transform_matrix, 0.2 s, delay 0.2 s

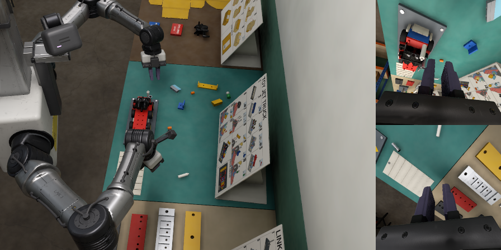R 406 -214 1010, 21 15 -97, 59 -81 1, 18. L 470 261 947, 2 -36 -93, 100 4 0, 16. Base. Camera 334 -1005 2194, 14 62 -78, 99 -16 5
right matrix: 0.777 0.592 0.214 0.406 0.572 -0.806 0.150 -0.214 0.262 0.006 -0.965 1.010; gripper: 0.018
left matrix: -0.038 0.999 0.015 0.470 0.932 0.041 -0.360 0.261 -0.360 0.001 -0.933 0.947; gripper: 0.016
base: 0.000 0.000 0.000

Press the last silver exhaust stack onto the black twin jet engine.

right matrix: 0.580 0.779 0.237 0.412 0.723 -0.627 0.290 -0.111 0.375 0.003 -0.927 0.958; gripper: 0.016
left matrix: -0.042 0.999 0.000 0.497 0.998 0.042 -0.044 0.278 -0.044 -0.002 -0.999 0.951
